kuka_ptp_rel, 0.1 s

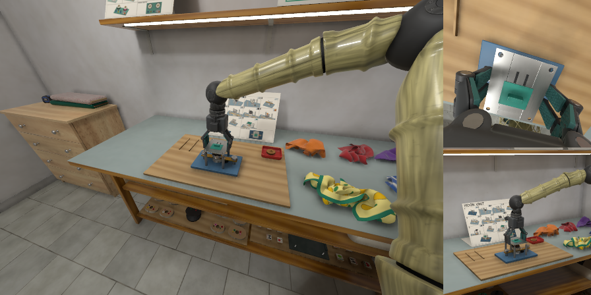R joints 139 24 46 102 -47 -68 75, 708 -63 109, 0 1 -100, -39 -92 -1, 95. Torso joints 395. Base. Head -7 32. Camera 139 -11 464, 84 -10 -54, -12 -99 0

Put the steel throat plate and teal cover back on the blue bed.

PTP_REL {A1 0.07, A2 0.03, A3 -0.04, A4 0.17, A5 -0.02, A6 0.09, A7 0.08}
GRIP(87.6)
